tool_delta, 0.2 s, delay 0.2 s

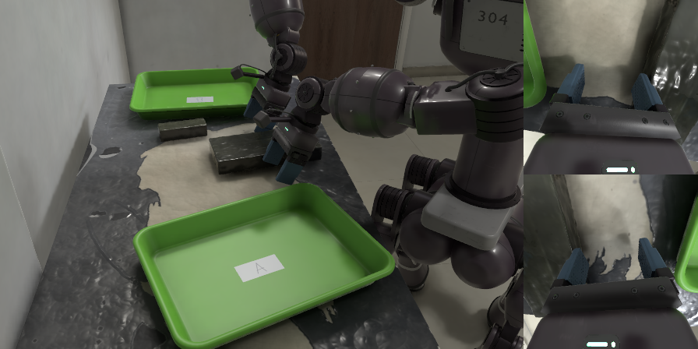R -9 540 1087, -43 89 -12, -32 -3 95, 80. L 39 545 875, -43 89 -15, -31 1 95, 76. Camera 579, 0 54 84, 100 0 0

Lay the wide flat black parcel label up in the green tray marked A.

R512495478501500502502 L510506475498500500502
